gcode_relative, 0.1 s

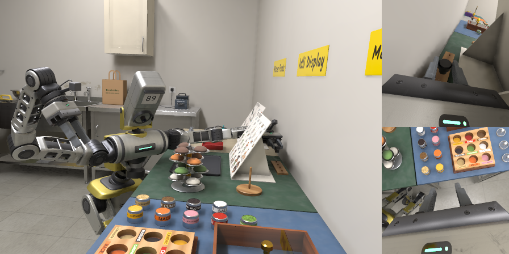R 374 -434 244, 46 32 -83, 64 -77 5, 46. L 473 582 95, 74 -62 -26, -65 -76 0, 33. Base. Camera 1157 -810 441, -67 72 -17, 72 69 4

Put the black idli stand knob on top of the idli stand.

T1 G91 G1 X1.1 Y7.1 Z-2.1 A-1.2 B-0.4 C3.5 S46.1
T2 G91 G1 X2.1 Y3.1 Z21.1 A-0.9 B-1.0 C0.7 S0.3
